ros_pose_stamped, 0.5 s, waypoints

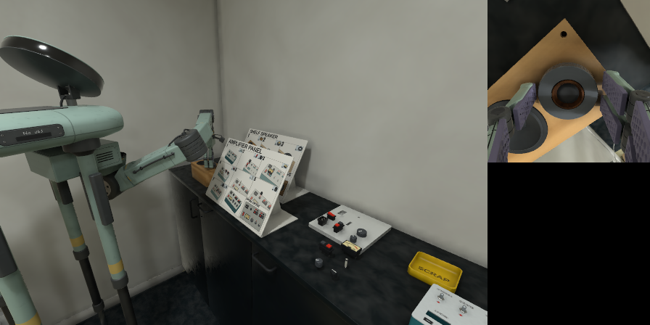R 686 -112 116, 0 0 -100, -89 -45 0, 66. Base. Camera -205 -878 509, 80 50 -32, 52 -85 -2
pose: {position: {x: 0.6862, y: -0.1120, z: 0.1161}, orientation: {x: 0.852, y: -0.523, z: -0.001, w: 0.002}}
gripper: {position: 0.0660}
base: {forward: 0.0000, left: 0.0000, turn_left: 0.000}

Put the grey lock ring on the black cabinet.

pose: {position: {x: 0.6865, y: -0.1118, z: 0.1158}, orientation: {x: 0.540, y: -0.842, z: 0.002, w: 0.003}}
